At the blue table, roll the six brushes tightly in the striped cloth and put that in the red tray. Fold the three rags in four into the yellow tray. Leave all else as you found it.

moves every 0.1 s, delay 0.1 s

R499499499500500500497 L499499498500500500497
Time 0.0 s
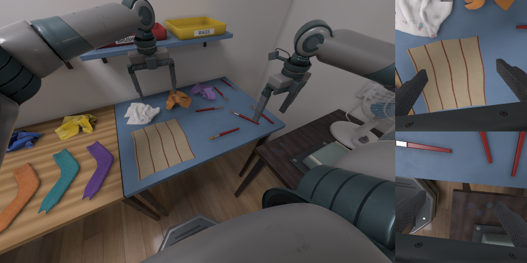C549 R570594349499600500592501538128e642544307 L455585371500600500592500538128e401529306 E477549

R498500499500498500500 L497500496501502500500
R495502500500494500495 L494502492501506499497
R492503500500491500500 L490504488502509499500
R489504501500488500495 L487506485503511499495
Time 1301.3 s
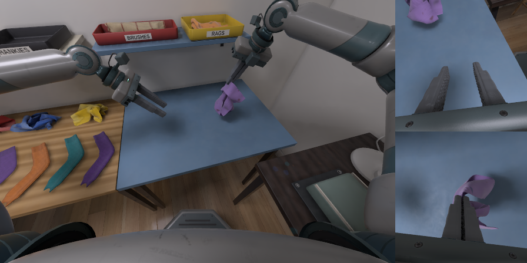C552 R531582380470592524595530503002e621537317 L463593347566575506509500400044e349541294 E500552

R490493471493509489500
R489494471493509489500
R490494472494509489500
R490494474494508490500
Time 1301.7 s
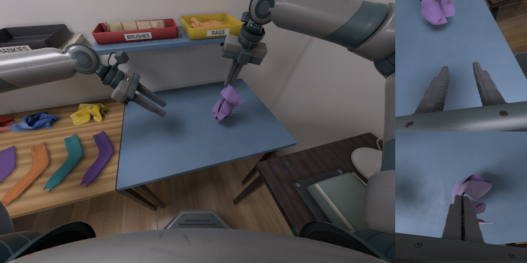C552 R527580370486597519598516490002e613529320 L463592347566575506509500400044e349541294 E500552

R490494476494507491500
R491495479494507492500
R493496482495506493500
R495497486497505495500
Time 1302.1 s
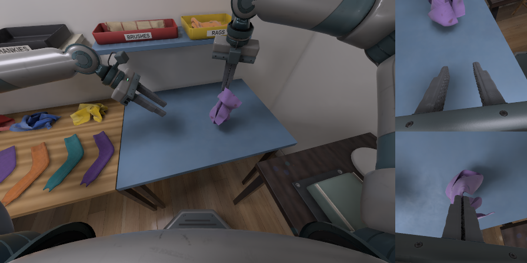C552 R524578362498599512598504480002e604522324 L464592347566575506509500400044e350541294 E500552

R497498490498503497500
hold
hold
hold
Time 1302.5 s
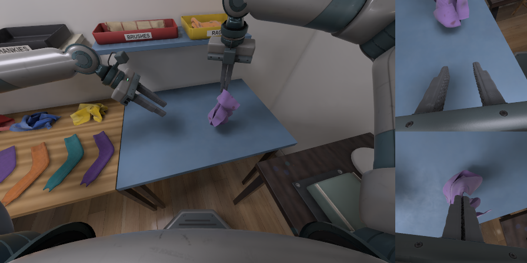C552 R522578359503599510597500477002e600520325 L464592347566575506509500400044e350541294 E500552

R501499499
hold
hold
hold
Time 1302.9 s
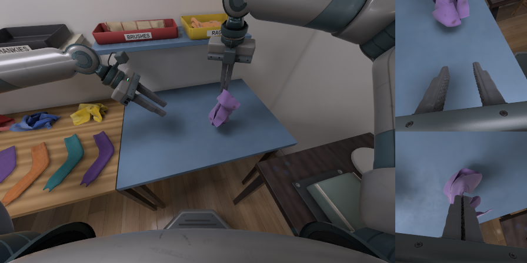C552 R522578359502600510597500477002e600520325 L464592347566575506509500400044e349541294 E500552

hold
hold
hold
hold
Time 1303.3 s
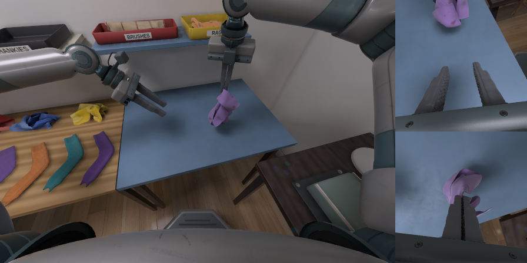C552 R522578359502600510597500477002e600520325 L464592347566575506509500400044e349541294 E500552

hold
hold
hold
hold
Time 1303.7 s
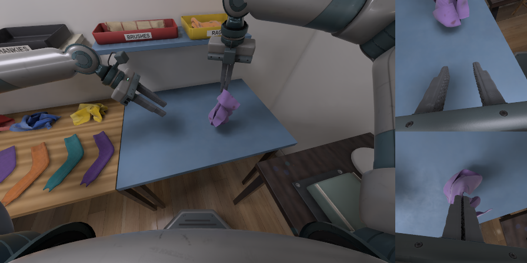C552 R522578359502600510597500477002e600520325 L464592347566575506509500400044e349541294 E500552

R501498499 L501498499
R501495499e499494499 L501495499e501496501
R501490499e499489499 L501490499e501491501
R501484499e499484500 L501484499e501486501
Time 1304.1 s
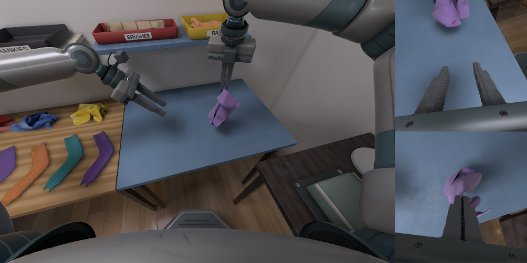C552 R522577359502600510597500477002e600520325 L464592347566575506509500400044e350541294 E500552

R501479499e499482501 L501479499e501482501
R501475499e499479501 L501475499e501479501
R501472499e499477501 L501472499e501477501
R501472499e499476501 L501472499e501476501
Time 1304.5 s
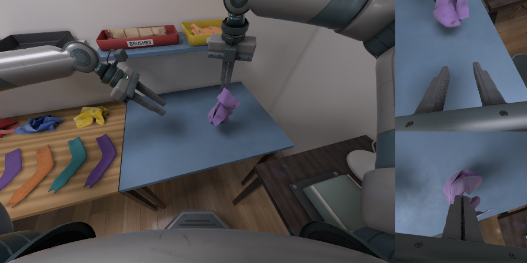C552 R522576359502600510597500477002e600519324 L464591347566575506509500400044e350541294 E500552

R501474499e499477501 L501474499e501476501
R501476499e499478501 L501475499e501478501
R501477499e499479501 L501476499e501478501
R501478499e499479501 L501477499e500479501
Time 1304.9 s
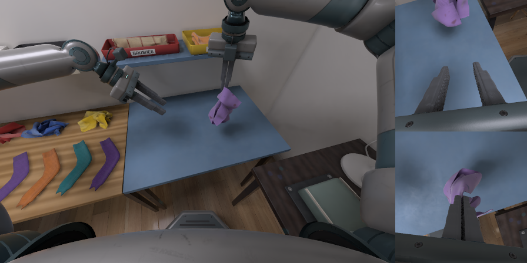C552 R523576359502600510597500477002e600519324 L464590347566575506509500400044e350541294 E500552

R501478499e499480501 L501478499e500479501
R501478498e499480501 L501478499e500480501
R501477498e499480501 L501478499e501479501
R501479499e499481501 L501478499e501480501
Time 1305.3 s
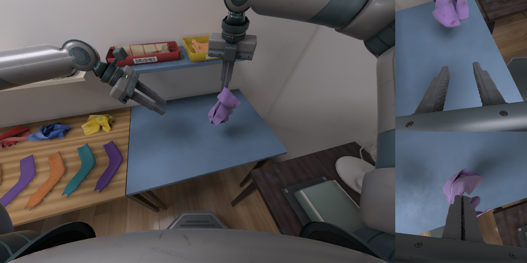C552 R523576359502600510597500477002e600519324 L464590347566575506509500400044e350541293 E500552

R501480499e499482501 L501480499e501481501
R501481499e499483502 L501481499e500482501
R501478499e499480502 L501478499e500480501
R501475499e499477501 L501474498e500477501
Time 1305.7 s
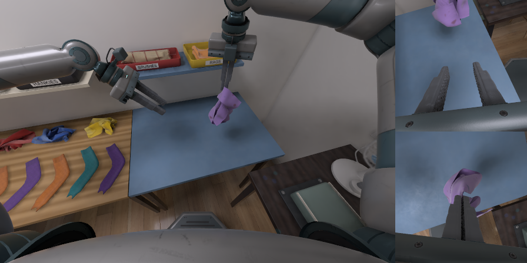C552 R523576359502600510597500477002e600519324 L464591347566575506509500400044e350541293 E500552

R501474498e499477501 L501474498e501476501
R501475498e499478501 L501476498e501477501
R501477498e499479501 L501477499e501478501
R501478499e499480501 L501478499e501479502
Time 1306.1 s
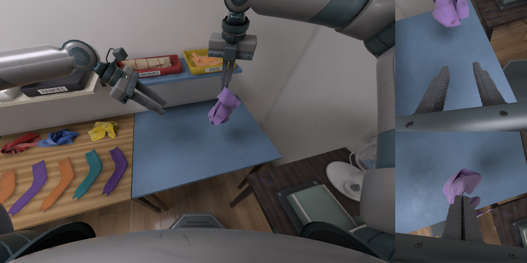C552 R523576359502599510597500477002e600519324 L464590347566575506509500400044e349541293 E500552

R501477499e499479501 L501477500e501479502
R501476499e499478501 L501476499e501478502
R501476499e499478501 L501476499e501478501
R501477499e499479501 L501477498e501479501
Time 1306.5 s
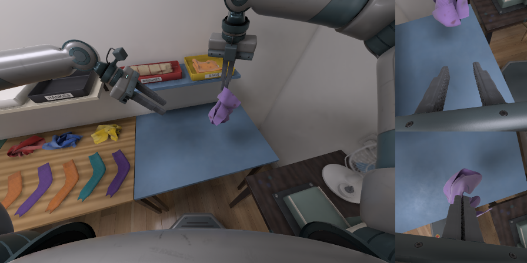C552 R523576359502600510597500477002e600519324 L464590347566575506509500400044e350541293 E500552

R501478499e499480501 L501477499e501479501
R501479499e499481502 L501479499e501480501
R501477498e499480502 L501477499e501479502
R501477498e499478502 L501477499e501478501
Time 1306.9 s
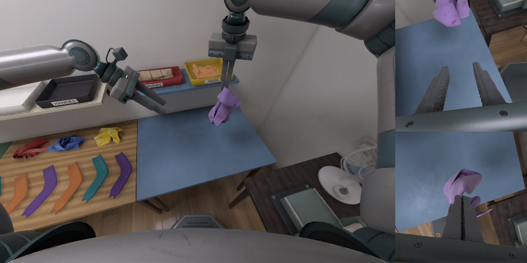C552 R523576359502600510597500477002e600519324 L464591347566575506509500400044e350541293 E500552

R501479498e499479502 L501479499e501477501
R501484498e499483502 L501484498e501481501
R501490499e499490502 L501489498e501488501
R501495499 L501495499500500500500
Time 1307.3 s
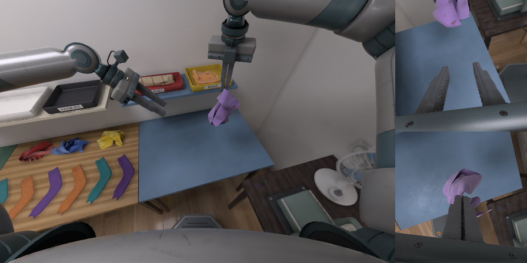C552 R523578359502599510597500477002e600520324 L464592347566575506509500400044e349541293 E500552

L501498499
hold
hold
hold
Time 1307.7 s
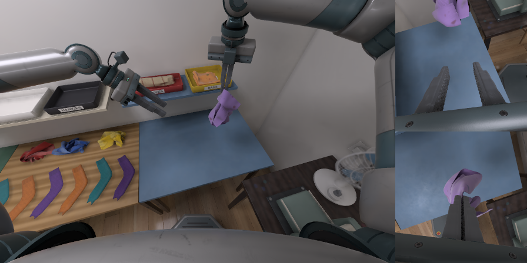C552 R523578359502600510597500477002e600519324 L464592347566575506509500400044e349540293 E500552

hold
hold
hold
hold
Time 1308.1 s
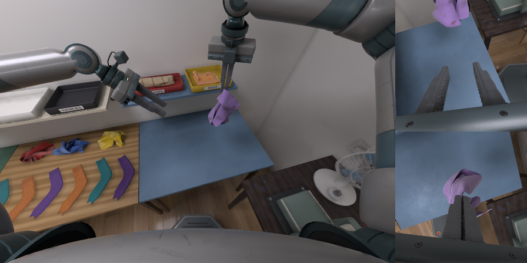C552 R523578359502599510597500477002e600519324 L464592347566575506509500400044e349540293 E500552

hold
hold
hold
hold
hold
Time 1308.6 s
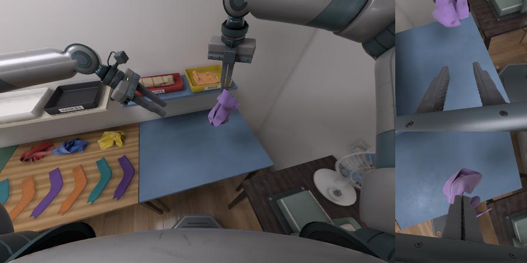C552 R523578359502600510597500477002e600519324 L464592347566575506509500400044e349540293 E500552

hold
hold
hold
hold
R501499498500496500500 L501498499500500499500
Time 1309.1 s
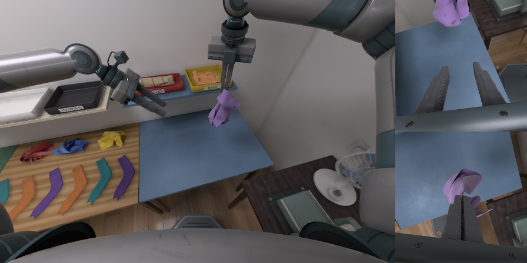C552 R523578359502600510597500477002e600519324 L464592347566575506509500400044e349540293 E500552

R501499497500492500500 L502498500500500498500
R500499497499488500500 L503499501500500497500
R500498497499486500500 L503499501501500496500
R500498497499484500500 L503498502501501495500
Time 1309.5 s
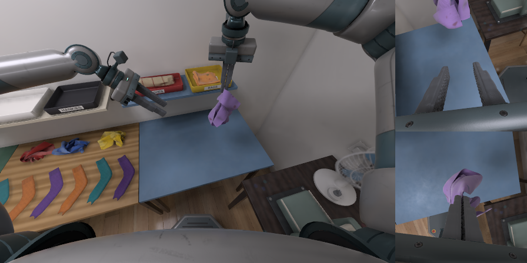C552 R522578358501600509599500487002e601520324 L464592347568573506509499400044e349541293 E500552

R500499496499482500500 L503498502500501495500
R499499495499481500500 L504498501500501495500
R500499495499480500500 L504498501500500495500
R500499496499480500500 L504498502501500494500
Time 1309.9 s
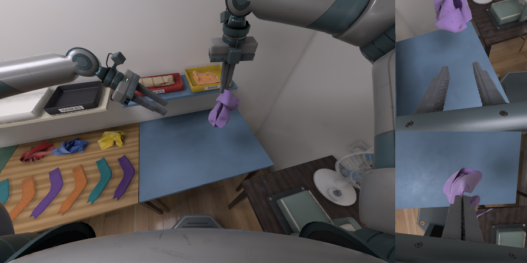C552 R522578357499600508600500510002e602522325 L465592348573568505508499400044e349544292 E500552

R500498496499479500500 L504498503501500494500
R499499496498479500500 L504498503501501494500
R499499495498478500500 L504498503500501494500
R500499495499478499500e498503502 L504498502500501493500
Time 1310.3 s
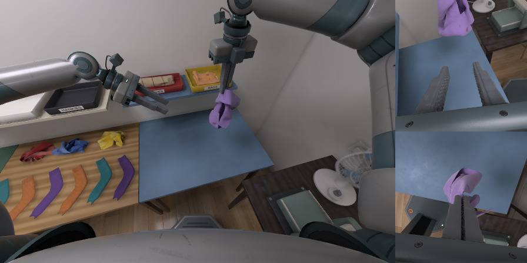C552 R521577356498600506594500535002e602524325 L466592350578563505507499400044e348547292 E500552

R500499495499478499500e499502501 L504497502501501493500
R500499495499479500500 L505497502502501493500
R500499495499479500500 L506497502502501493500
R501499495499479500500 L506497503502501492500
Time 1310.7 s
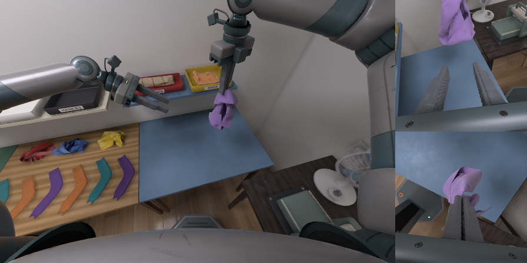C552 R521577355497600504580500560002e602524325 L467591351583556505506500400044e347551291 E500552

R501499495499479499500 L507496504503501491500
R501499495499479499500 L507496504505502490500
R500499494500478499500 L508494505507503488500e501519500
R500499494500478499500 L509494505509503487500
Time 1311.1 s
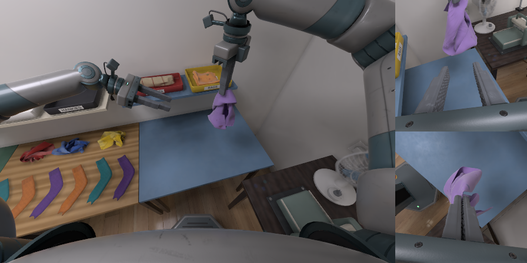C552 R521577354497600502562500579002e602526326 L469590353589546505504504400044e347556291 E500552

R501499494499478499500 L510493505510503486497
R501499494499478499500 L510493506510503486500
R501499495499477499500 L510493506511503486500
R501499495500477498500 L511493505511504487500e511539504
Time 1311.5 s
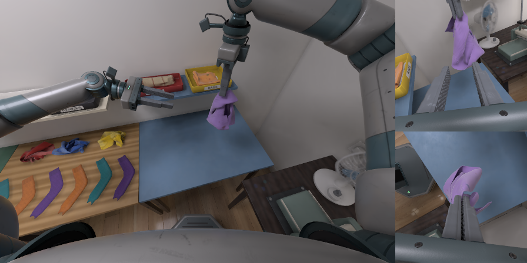C552 R521577352498600501537500593002e601528327 L472588355595529506501515401041e348565290 E500552

R501499495500478498500 L511493505510503488500e513544503
R501499494500478499500e497500501 L511494504509503489500e516544504
R501499494499479499500e499496499 L511495503508502490500e516539503
R502499494499479499500e500495499 L511496502506502493500e515531505
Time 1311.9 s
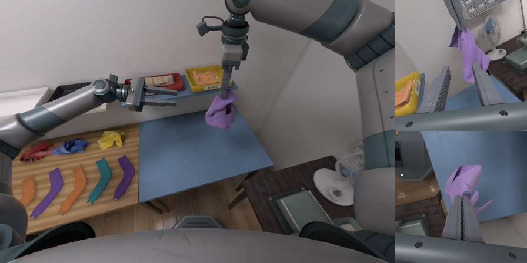C552 R521577351500600500510500600002e600528327 L476586357599514504500527404041e352579291 E500552

R501499495500480500500 L511496502504501495500e514523506
R501499495500480500500 L510498501e512517506
R501499496500480500500 L511499501e510512506
R501499495500479500500e499499500 L511499500
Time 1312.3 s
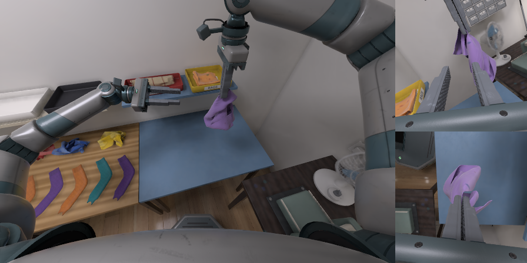C552 R521577349500600500484500599002e600527327 L479585358600508503501532405041e356588292 E500552

R500499495500479500500e500492498 L512499500
R500499495500479500500e500492498 L512500499
R501499495500479501500e501498499 L512500498
R501500495500479501500 L512500499
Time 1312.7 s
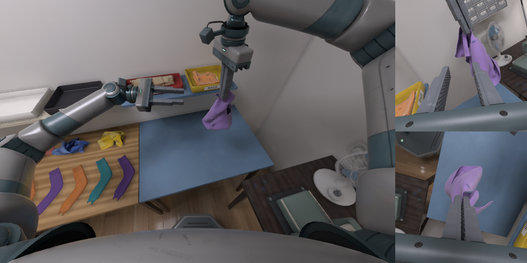C552 R520577348500600500459500591002e600525326 L483586359600508503501532405041e358590294 E500552

R501499496500480501500 L513500499
R500499496500481500500 L513500499
R500499496500481500500 L512500499
R500499495500482500500 L510500499
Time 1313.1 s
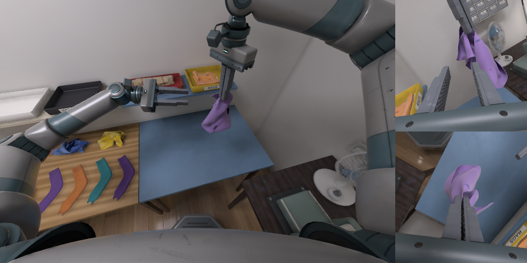C552 R520577347500600500437500578002e601526326 L487586359600508503501531405041e360591296 E500552

R501499496500483500500 L510500498
R501499496500485500500 L509500498
R501499497500487500500 L509500498
R500499497500489500500e499498500 L507500499
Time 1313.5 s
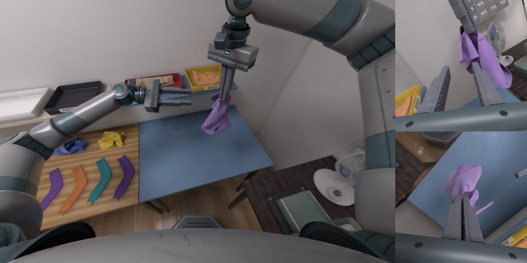C552 R520577346500600500422500563002e601528327 L491586359600508503501531405041e362591298 E500552

R500499497500491500500 L506499499
Re499495499
hold
hold
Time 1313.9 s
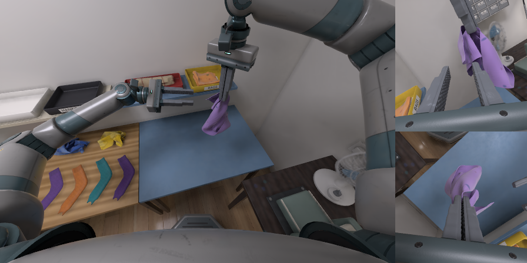C552 R520577345500600500417500555002e600527326 L492586359600508504501531405041e363591299 E500552

hold
hold
hold
L501499499
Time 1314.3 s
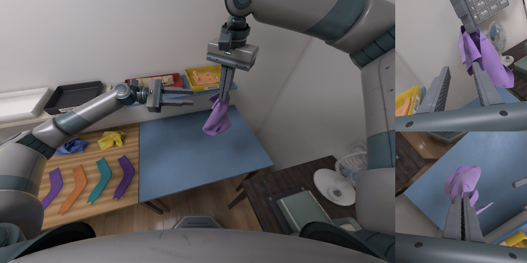C552 R520577346500600500417500555002e601526326 L492586359600508504501531405041e363591299 E500552

hold
L502499499
hold
hold
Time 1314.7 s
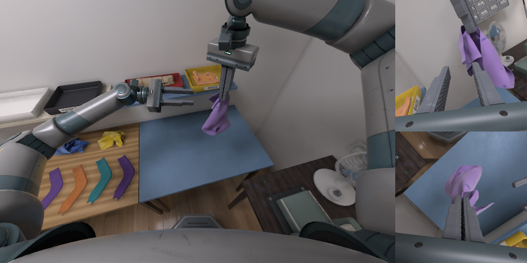C552 R520577346500600500417500555002e601526326 L493586359600508504501531405041e363591299 E500552

hold
hold
hold
hold
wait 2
